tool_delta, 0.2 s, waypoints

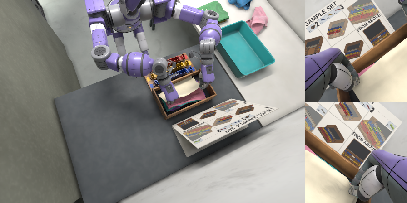R 135 839 290, 6 99 -11, 48 -13 -87, 0, tips 15 32 124, 18 46 124, 7 45 63, -10 43 56. L 311 843 387, -3 99 -13, -29 12 95, 0, tips 16 -52 121, 15 -65 125, 6 -45 63, -10 -43 56. Base. Camera 933, 4 95 32, 100 -4 0

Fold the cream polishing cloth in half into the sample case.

R499504503499500501500t503526490i505477487m500500500r500500500 L499495505501501501500t502485493i503521492m500500500r500500500
